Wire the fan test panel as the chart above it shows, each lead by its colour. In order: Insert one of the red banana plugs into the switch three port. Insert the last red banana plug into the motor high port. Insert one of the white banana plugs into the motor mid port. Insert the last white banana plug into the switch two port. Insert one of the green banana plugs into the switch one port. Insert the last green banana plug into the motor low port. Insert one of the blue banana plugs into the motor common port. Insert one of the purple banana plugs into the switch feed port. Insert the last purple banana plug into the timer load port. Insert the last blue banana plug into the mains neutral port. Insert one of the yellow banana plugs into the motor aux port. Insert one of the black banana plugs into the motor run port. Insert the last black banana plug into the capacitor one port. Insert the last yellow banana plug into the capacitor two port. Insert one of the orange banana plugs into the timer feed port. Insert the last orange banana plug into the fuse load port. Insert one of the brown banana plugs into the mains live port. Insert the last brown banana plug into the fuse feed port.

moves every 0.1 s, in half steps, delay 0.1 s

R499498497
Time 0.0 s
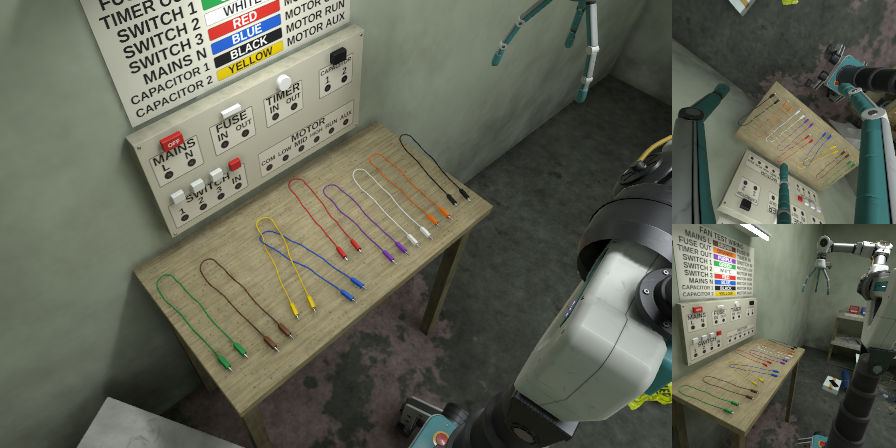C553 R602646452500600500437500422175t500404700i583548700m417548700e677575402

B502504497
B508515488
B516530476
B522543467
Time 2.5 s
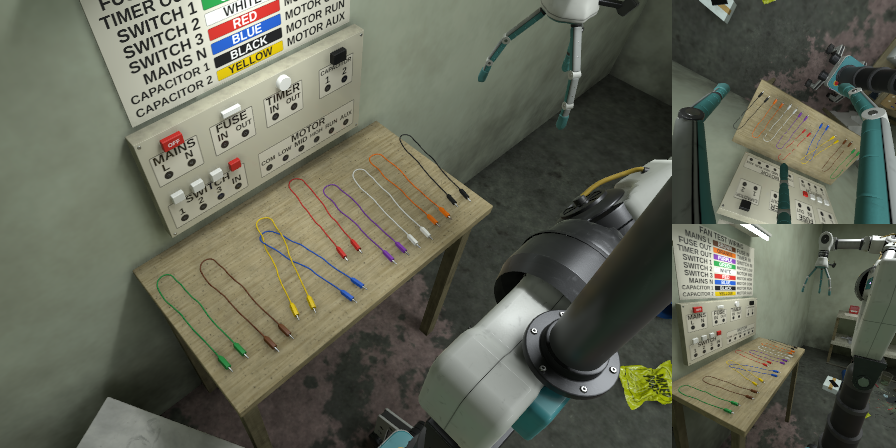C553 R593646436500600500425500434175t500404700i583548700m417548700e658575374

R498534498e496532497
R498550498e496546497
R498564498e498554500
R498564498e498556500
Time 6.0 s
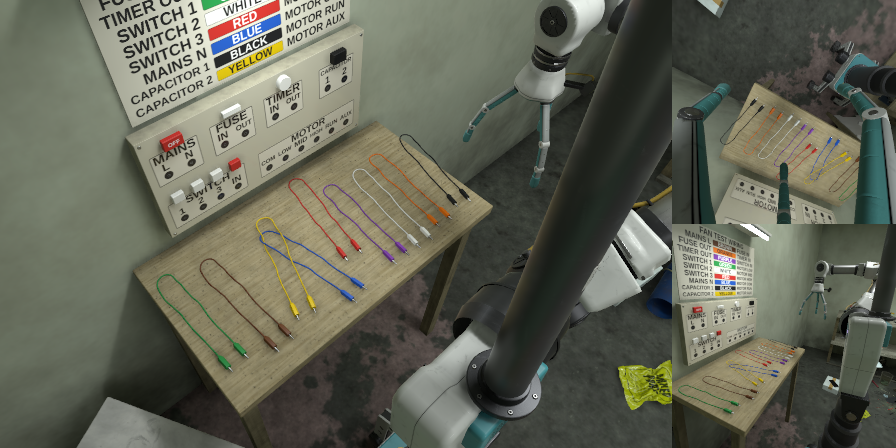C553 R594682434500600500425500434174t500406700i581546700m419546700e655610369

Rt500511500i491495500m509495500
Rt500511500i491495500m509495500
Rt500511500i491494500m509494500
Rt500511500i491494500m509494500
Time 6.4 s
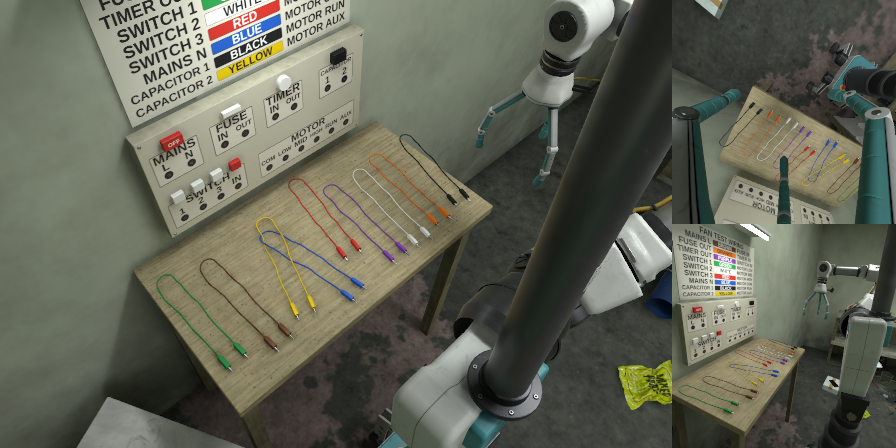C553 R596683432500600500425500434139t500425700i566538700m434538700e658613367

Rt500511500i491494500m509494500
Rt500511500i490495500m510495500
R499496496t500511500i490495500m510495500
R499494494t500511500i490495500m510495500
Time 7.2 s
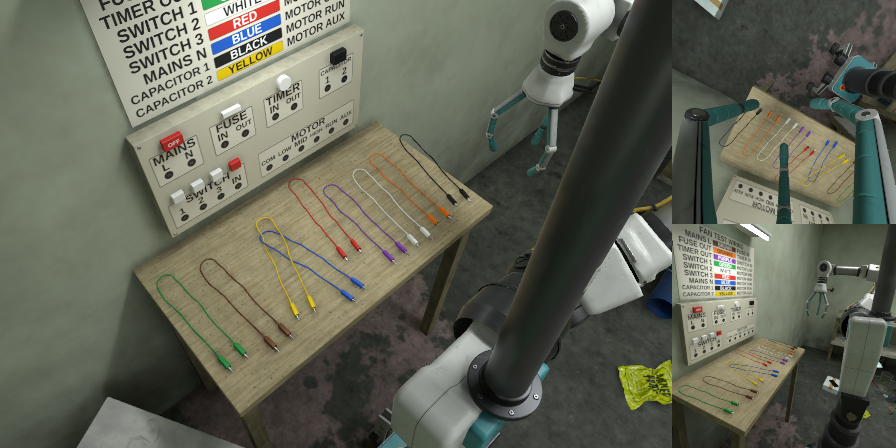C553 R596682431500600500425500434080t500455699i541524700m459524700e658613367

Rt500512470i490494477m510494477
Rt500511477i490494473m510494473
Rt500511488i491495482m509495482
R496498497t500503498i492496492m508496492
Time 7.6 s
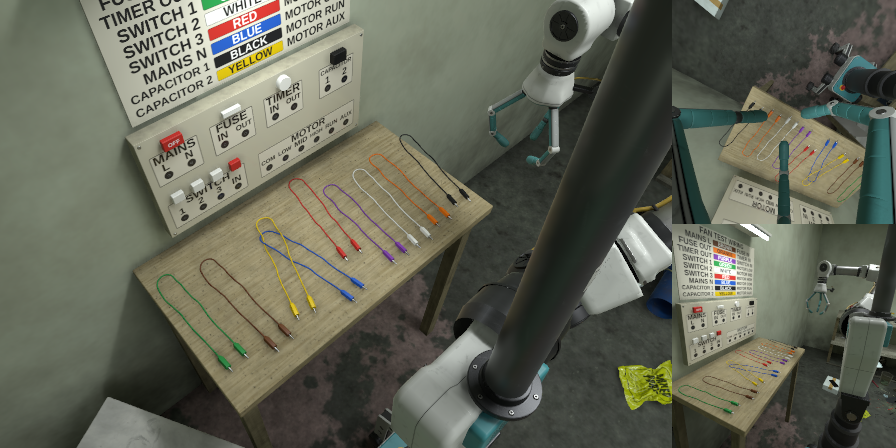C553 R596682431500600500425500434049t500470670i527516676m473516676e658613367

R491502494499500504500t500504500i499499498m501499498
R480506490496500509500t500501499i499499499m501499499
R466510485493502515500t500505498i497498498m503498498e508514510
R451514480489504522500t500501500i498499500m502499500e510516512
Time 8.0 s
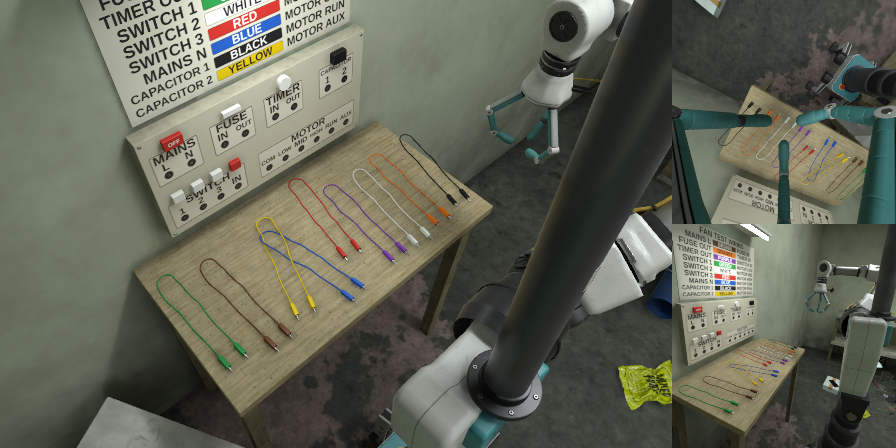C553 R594683431498600499425497434035t500477667i521512667m479512667e659614368

R436516473486506530500t500502499i498499499m502499499e509520514
R421518468483506535500t500499501i500500501m500500501e513528517
R410514463479508543500e514534519
R396510458474512548500e518540522
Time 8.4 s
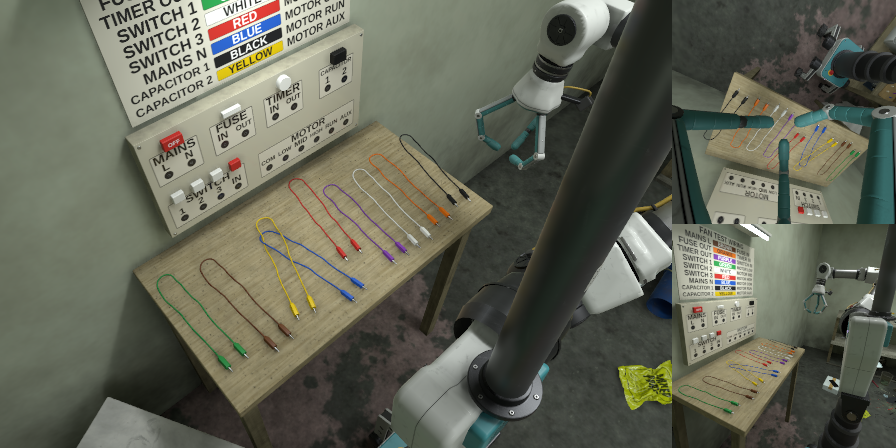C553 R585685427485599493425484436031t500479666i519511667m481511667e660615369

R384502456469516553500e519544526
R379492455462522558500e519548528
R372480458457526561500e518552530
R371466463451532561500e518556532
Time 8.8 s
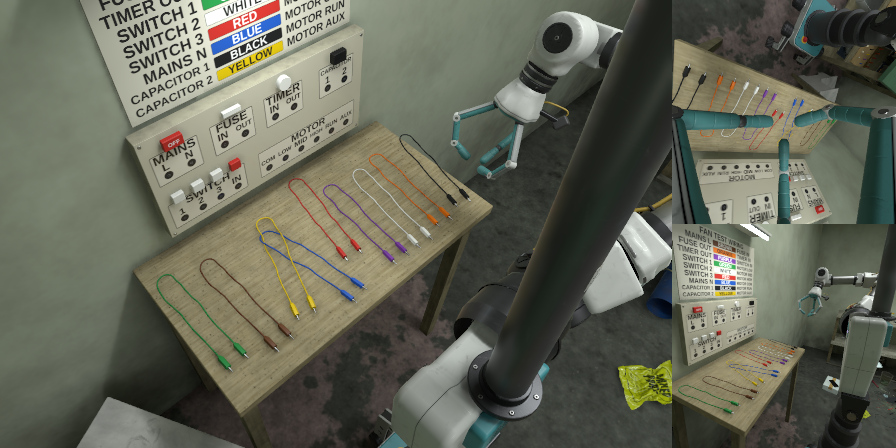C553 R564686420455587478429451449032t500478667i519511667m481511667e662622374

R371454472443536562500e517560536
R375444485434542562500e515564538
R382440500427546559500e514568540
R390442518419552555500e512570539
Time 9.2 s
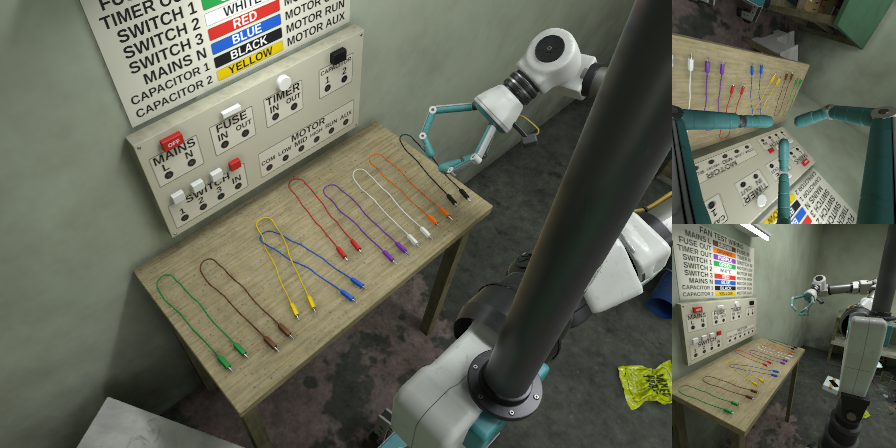C553 R542677415426559467444419482032t500478667i519511667m481511667e664631380

R400448539410554549500e510572543
R408464561403558544500
R415490585397560534500
R421524608395562526500
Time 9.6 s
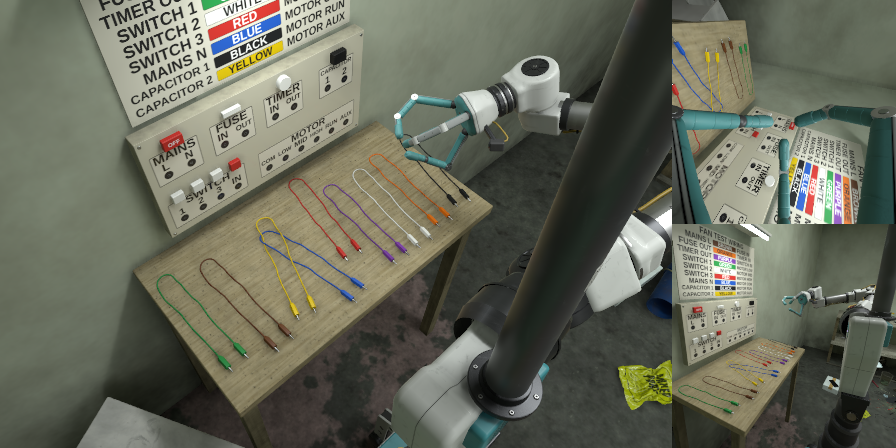C553 R525667422406521473470412537032t500478667i519511667m481511667e665642388

R421566629399564514500
R420608643410564502500
R416642644427560487500
R412664639446552473500
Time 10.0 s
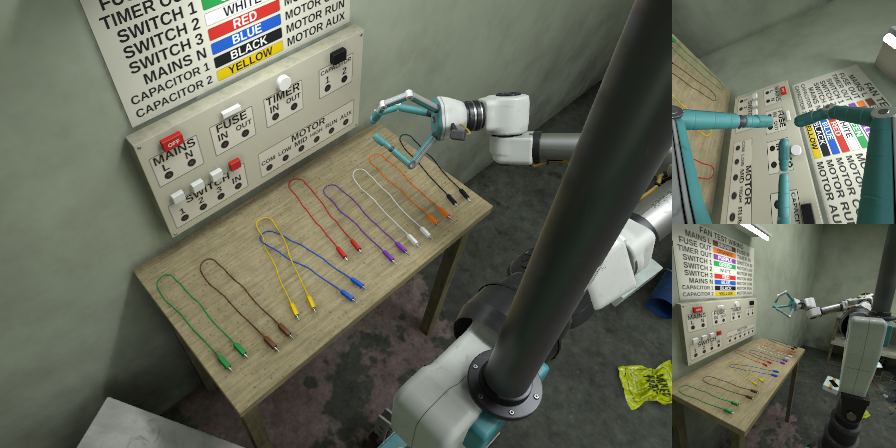C553 R514673440400505495493439579031t500478667i519511667m481511667e663653397

R409674626466542458500
R407674608480532449500
R406672583490520441500
R406664552490508437500
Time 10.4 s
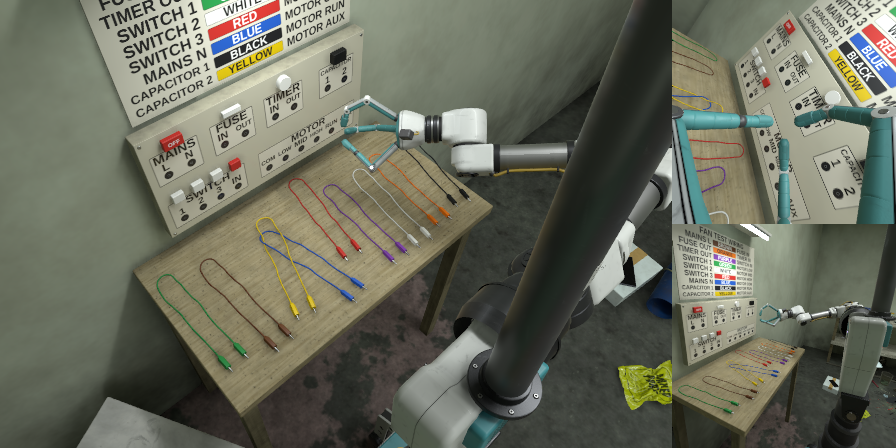C553 R498704465405526518506461592031t500478667i519511667m481511667e647673416

R405658517491496433500e372560588
R407644485487486432500
R410622461487478432500
R419592445485474434500e349502569
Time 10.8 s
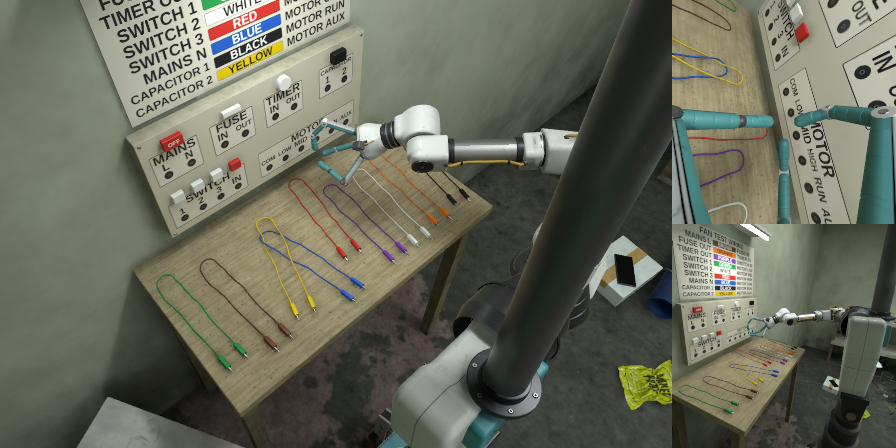C553 R485731468419557513492466594031t500478667i519511667m481511667e626681429

R432562441486472440500e355476560
R448532446489474445500e368452549
R463508454492476449500e378440538
R477492461493480452500e390430529
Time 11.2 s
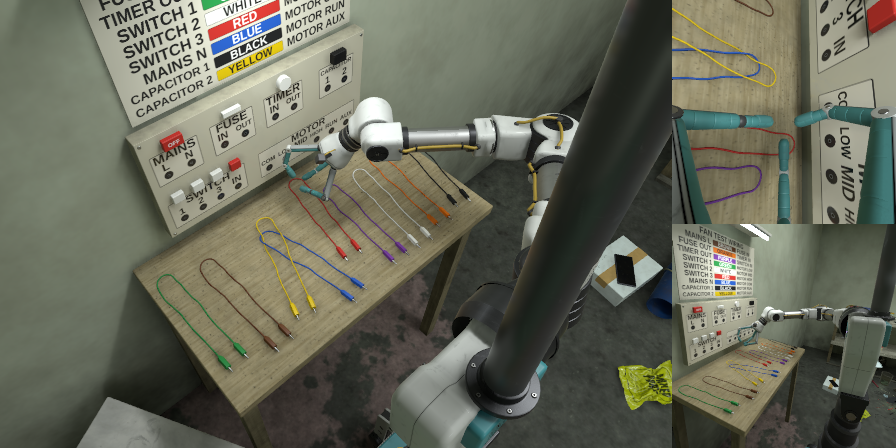C553 R475743459440580498469480593031t500478667i519511667m481511667e605677438

R491482463495482452500e398424520
R505478464494482452500e410418512
R521474457492482451500e411416506
R539474447486482446500e418416500
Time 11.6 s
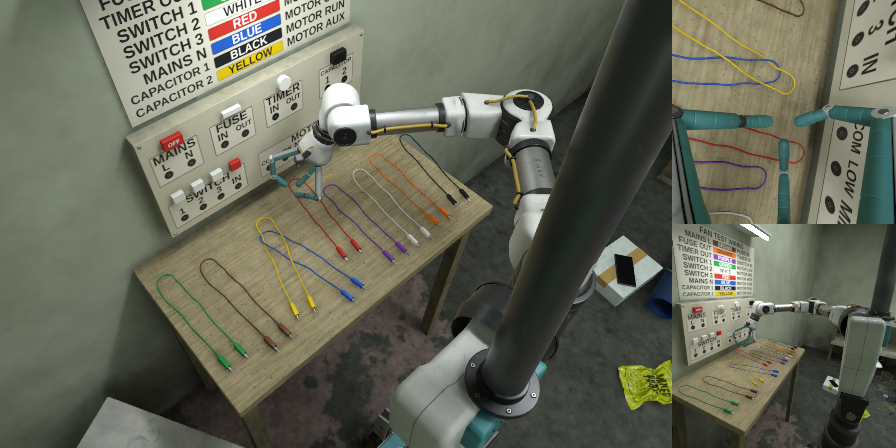C553 R475742453463592490456492590031t500478667i519511667m481511667e590665441

R558474436481484443500e425422495
R572476427477484444500e432432492
R577476422474484446500e443442490
R577474424473486452500e451452490
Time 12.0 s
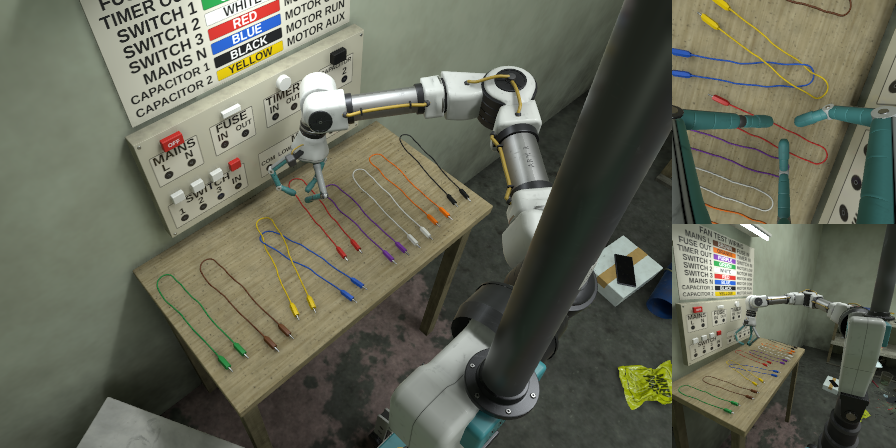C553 R486740443492597478449515585031t500478667i519511667m481511667e580653440

R570472427472488458500
R562472435475490462500e467468493
R556474444476490469500e471476492
R546474452481492474500e475476493
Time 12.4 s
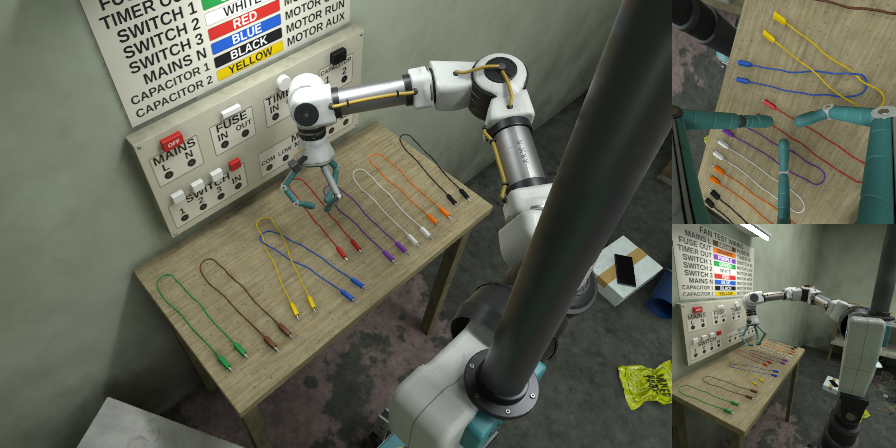C553 R498736431515593465450538578031t500478667i519511667m481511667e575647438

R537476461484494478500e480488496
R529482469487494483500e482492496
R519488479
R509490487495498495500
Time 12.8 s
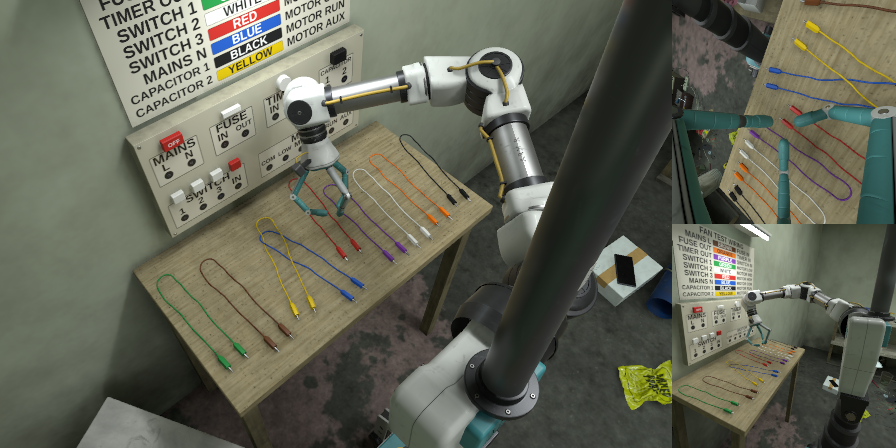C553 R505732425527587458452550572031t500478667i519511667m481511667e573645437

hold
hold
hold
R501516496
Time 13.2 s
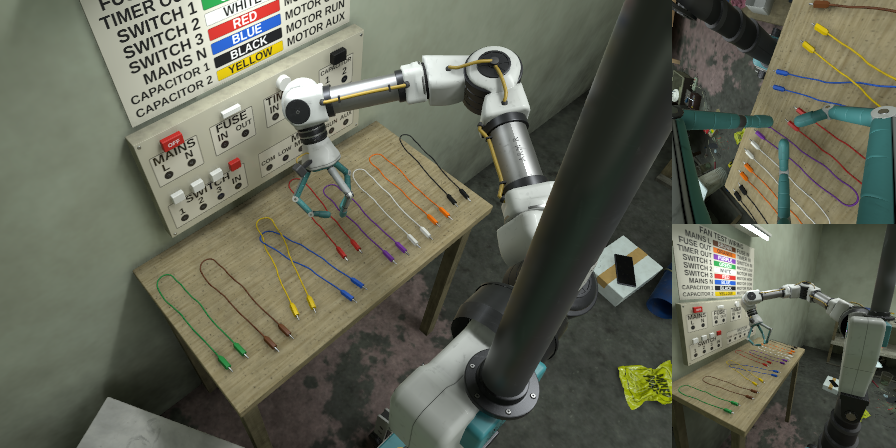C553 R506731424528586457452552571031t500478667i519511667m481511667e572644437

R501538496
R503568495500502500500
R503590495
R504602493500504498500e486548507
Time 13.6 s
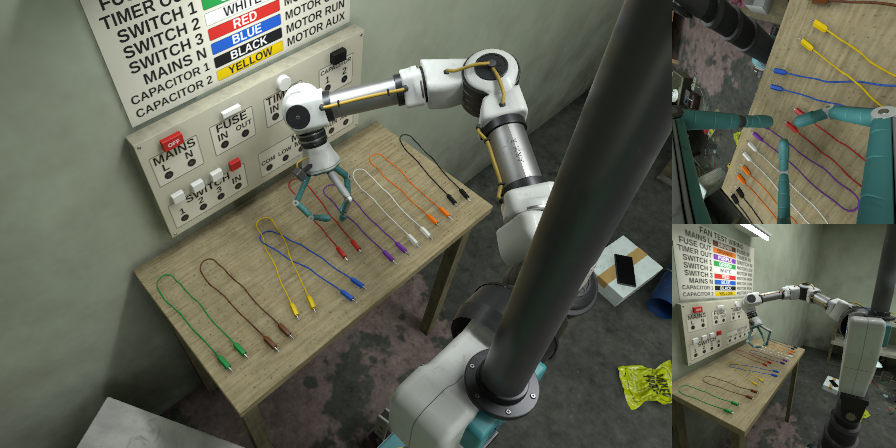C553 R506738424528586457453552571031t500478667i519511667m481511667e572649438

R504602493e482550507
R503588495502504500500e485542505
R503568495
R503542496
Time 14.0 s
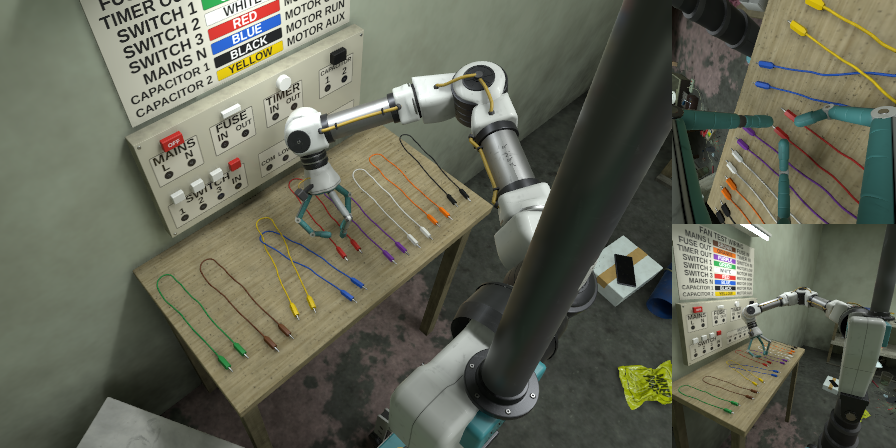C553 R507753423528585456455552572031t500478667i519511667m481511667e569655439

R501522496
hold
hold
hold
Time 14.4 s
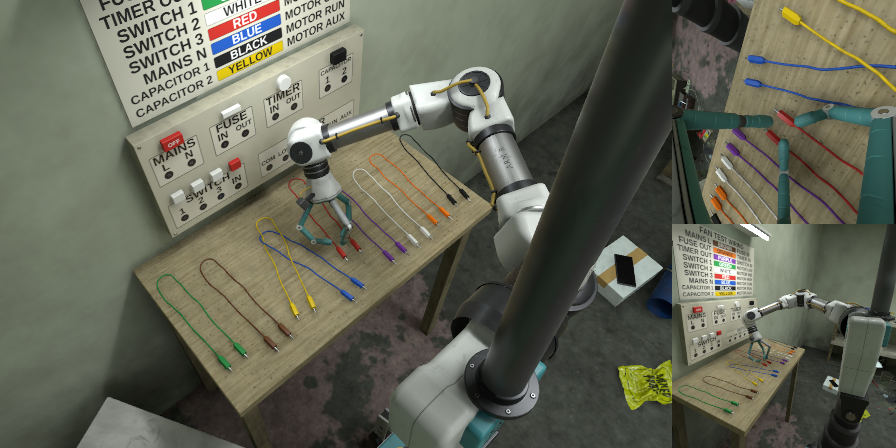C553 R507758423528586456455552573031t500478667i519511667m481511667e569657439

hold
R504514489t500505500i496498500m504498500
R508528481
R511538478t500505500i496498500m504498500
R508536479500498500500t500505500i496498500m504498500
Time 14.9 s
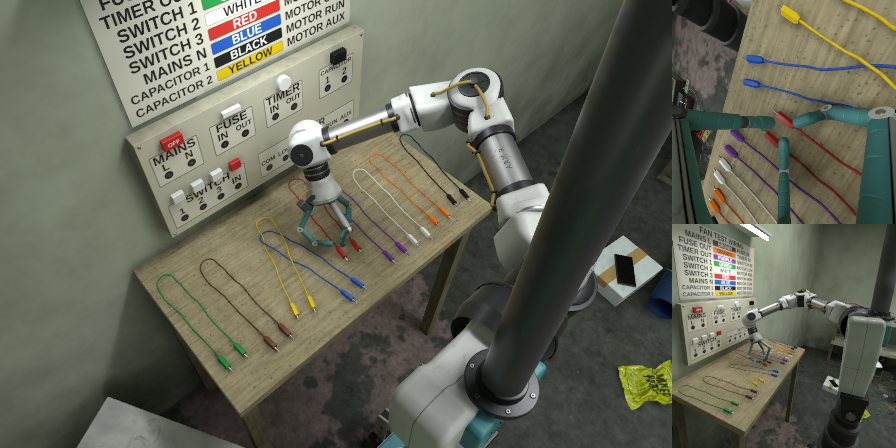C553 R507760422527586456455551573023t500482667i516509667m484509667e570658439

R505528487t500505500i496497500m504497500
R504520491t500505500i496497500m504497500
R501512494t500505500i496497500m504498500
R501508494t500505500i496498500m504498500
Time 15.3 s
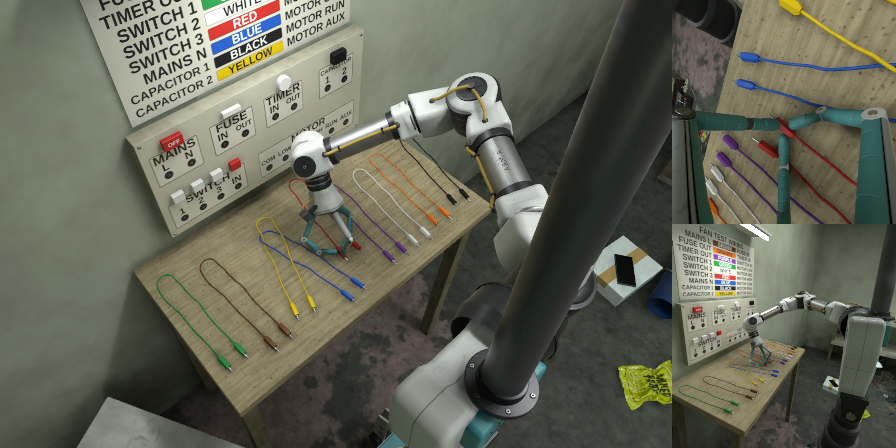C553 R508765420528586457454551572012t500488667i511506667m488506667e569660440

R501508496t500502499i498499499m503500499
R501510496t500504498i495498497m506498497
Rt500505498
hold
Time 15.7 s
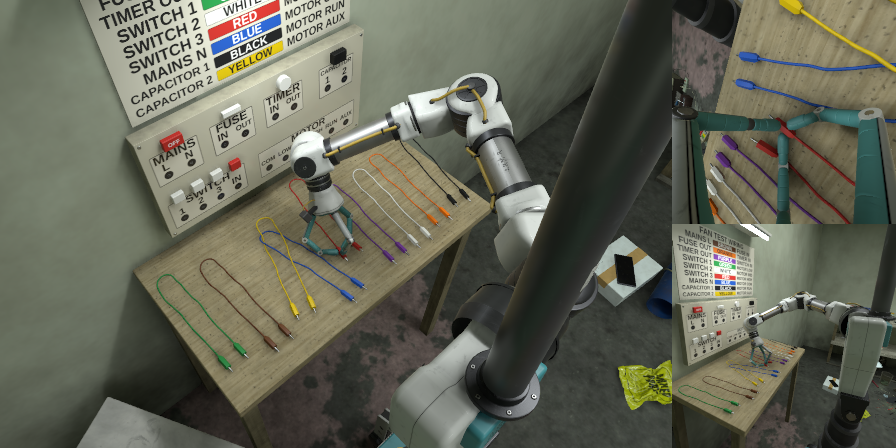C553 R508765420528586457454551573010t500489666i511505667m488505667e569660440

hold
R501502496
R503494495
R509482487e512488500
R517472479i494497497m507497497e522478500
R520460473t500503499i493497496
